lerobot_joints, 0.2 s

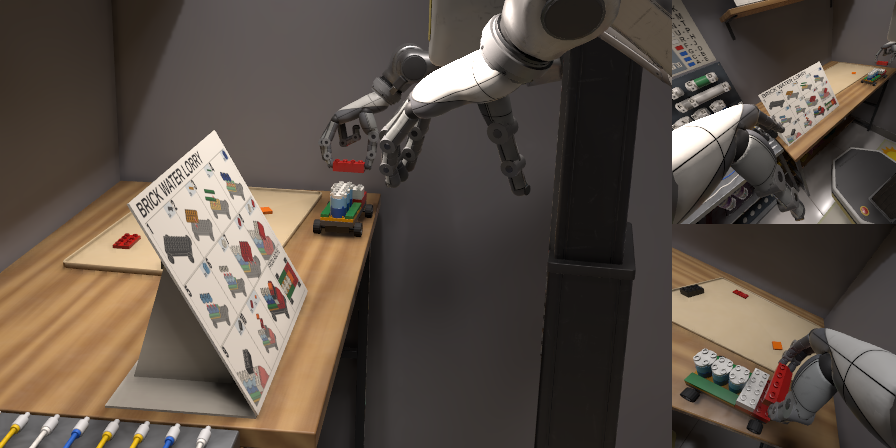R joints -30 45 1 127 44 -50 15, 374 -429 115, -1 21 -98, 100 6 0, 57, tips 12 13 134, 26 86 135, 7 87 135, -11 46 60. L joints -56 20 83 136 117 -103 -27, 29 499 346, -7 -33 -94, -98 19 0, 104, tips 9 10 133, 25 -112 135, 6 -113 135, -11 -113 131. Torso joints 873. Base. Camera -87 1430 578, 24 -92 -30, -97 -26 2
{"right_j1.pos": -29.9, "right_j2.pos": 45.1, "right_j3.pos": 1.5, "right_j4.pos": 126.6, "right_j5.pos": 44.1, "right_j6.pos": -50.1, "right_j7.pos": 14.9, "right_grip.pos": 55, "right_thumb_x.pos": 12.4, "right_thumb_y.pos": 13.0, "right_thumb_z.pos": 134.1, "right_index_x.pos": 25.6, "right_index_y.pos": 86.2, "right_index_z.pos": 135.4, "right_middle_x.pos": 6.7, "right_middle_y.pos": 86.6, "right_middle_z.pos": 135.3, "right_ring_x.pos": -10.9, "right_ring_y.pos": 46.2, "right_ring_z.pos": 60.3, "left_j1.pos": -56.4, "left_j2.pos": 19.8, "left_j3.pos": 83.2, "left_j4.pos": 135.5, "left_j5.pos": 117.2, "left_j6.pos": -103.4, "left_j7.pos": -26.8, "left_grip.pos": 100, "left_thumb_x.pos": 8.8, "left_thumb_y.pos": 9.9, "left_thumb_z.pos": 133.1, "left_index_x.pos": 24.9, "left_index_y.pos": -112.5, "left_index_z.pos": 134.8, "left_middle_x.pos": 6.5, "left_middle_y.pos": -112.6, "left_middle_z.pos": 135.3, "left_ring_x.pos": -11.4, "left_ring_y.pos": -113.2, "left_ring_z.pos": 131.3, "t1.pos": 873.1, "forward.pos": 0.0, "left.pos": 0.0, "turn_left.pos": 0.0}

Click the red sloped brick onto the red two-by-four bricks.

{"right_j1.pos": -30.5, "right_j2.pos": 45.5, "right_j3.pos": 1.7, "right_j4.pos": 126.2, "right_j5.pos": 45.3, "right_j6.pos": -49.0, "right_j7.pos": 13.8, "right_grip.pos": 41, "right_thumb_x.pos": 15.4, "right_thumb_y.pos": 53.1, "right_thumb_z.pos": 124.0, "right_index_x.pos": 23.7, "right_index_y.pos": 64.5, "right_index_z.pos": 131.4, "right_middle_x.pos": 6.0, "right_middle_y.pos": 65.8, "right_middle_z.pos": 129.4, "right_ring_x.pos": -10.9, "right_ring_y.pos": 46.0, "right_ring_z.pos": 60.1, "left_j1.pos": -56.4, "left_j2.pos": 19.8, "left_j3.pos": 83.2, "left_j4.pos": 135.5, "left_j5.pos": 117.1, "left_j6.pos": -103.4, "left_j7.pos": -26.8, "left_grip.pos": 100, "left_thumb_x.pos": 8.8, "left_thumb_y.pos": 9.9, "left_thumb_z.pos": 133.1, "left_index_x.pos": 24.9, "left_index_y.pos": -112.5, "left_index_z.pos": 134.8, "left_middle_x.pos": 6.5, "left_middle_y.pos": -112.6, "left_middle_z.pos": 135.3, "left_ring_x.pos": -11.4, "left_ring_y.pos": -113.2, "left_ring_z.pos": 131.3, "t1.pos": 873.2, "forward.pos": 0.1, "left.pos": 0.0, "turn_left.pos": 0.0}
